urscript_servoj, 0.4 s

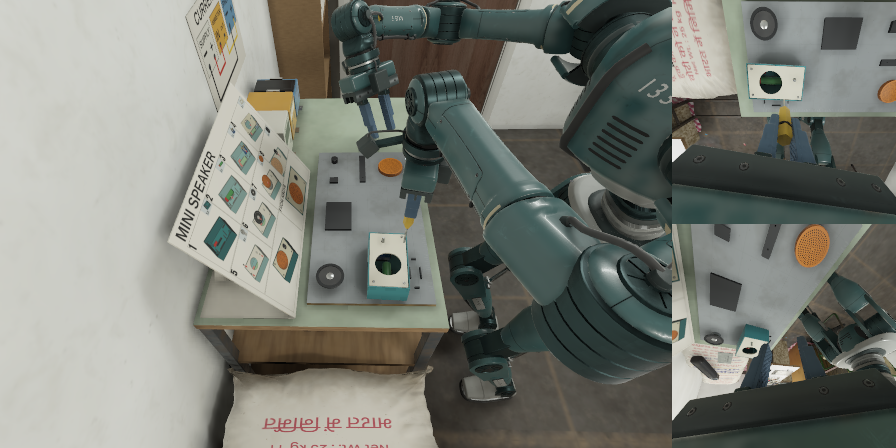R joints 76 37 -63 86 -73 102 102, 457 -133 1021, -31 39 -87, -77 -64 -1, 37. L joints 102 31 -93 107 -80 89 63, 414 86 1023, 1 -1 -100, -21 -98 0, 16. Torso joints 399. Base. Camera 517 496 1489, 5 -62 -78, -100 -4 -3
servoj([1.3214, 0.6465, -1.1033, 1.5029, -1.2717, 1.7787, 1.7877]) # right
rq_move(170) # right
servoj([1.7741, 0.5473, -1.6273, 1.8731, -1.3940, 1.5596, 1.1046]) # left
rq_move(219) # left
set_torso([0.399])
set_base([0.000, 0.000, 0.0000])

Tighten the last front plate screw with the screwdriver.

servoj([1.8188, 0.4883, -1.6853, 1.8489, -1.3660, 1.5034, 1.9478]) # left
rq_move(255) # left
set_base([0.000, 0.000, 0.0001])
